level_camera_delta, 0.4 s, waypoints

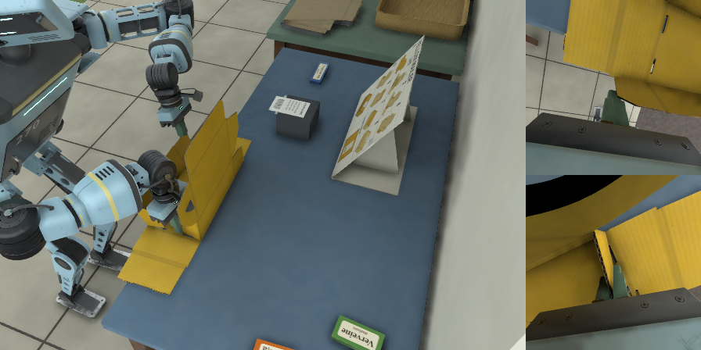R -221 959 714, 13 99 -7, -50 0 -87, 3. L -243 937 1032, 20 96 -20, -33 -13 -94, 0. Base. Camera 1755, 0 73 68, 100 1 0

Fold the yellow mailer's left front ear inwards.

R502514499500500501501 L545507464496501508501
